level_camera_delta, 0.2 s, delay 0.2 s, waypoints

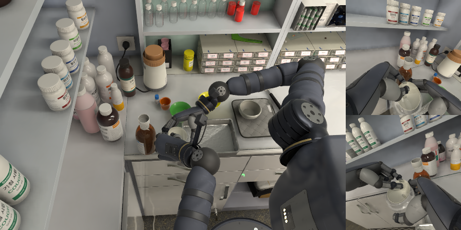R 30 749 448, -17 53 -83, -98 0 20, 65, tips 16 8 124, 21 87 126, 4 89 125, -13 87 122, -27 85 110. L 0 709 450, 8 71 70, 99 0 -10, 0, tips 16 -39 124, 16 -57 125, 7 -45 63, -10 -43 56, -22 -41 51. Camera 884, 1 80 60, 100 -1 0

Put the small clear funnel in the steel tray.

R500500500500500500485t501532495i500482499m500489499r500496500l500501500 L500500500500500500500t497492497i502513495m500500500r500500500l500500500
